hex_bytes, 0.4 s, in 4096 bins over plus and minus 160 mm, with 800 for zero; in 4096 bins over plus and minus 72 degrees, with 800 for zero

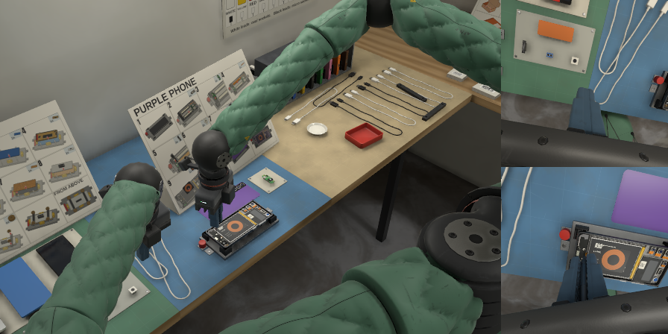R -84 914 914, 0 100 0, 38 0 93, 9. L -226 852 754, -11 99 11, 72 0 69, 0. Base. Camera 994, 0 64 77, 100 0 0

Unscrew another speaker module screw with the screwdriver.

8097EA8027FA7FAD56FEF800800800800800800FFF800800800
